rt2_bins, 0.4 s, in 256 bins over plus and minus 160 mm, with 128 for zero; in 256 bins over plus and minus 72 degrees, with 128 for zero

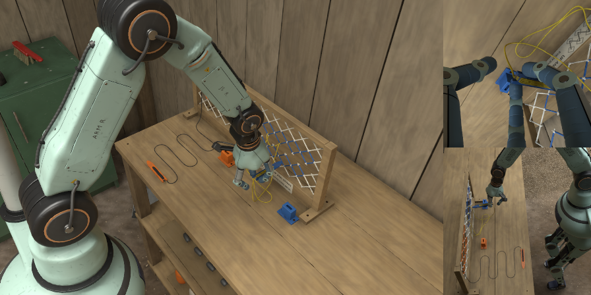R 465 -28 944, 21 2 -98, 97 9 21, 30, tips 0 -36 147, 15 7 148, -15 7 148. Base. Camera -51 -576 1742, 44 59 -68, 80 -60 -1

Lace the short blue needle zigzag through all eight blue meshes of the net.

0 138 129 125 128 128 129 228 128 128 128 128 128 128 128 128 128 128 128 128
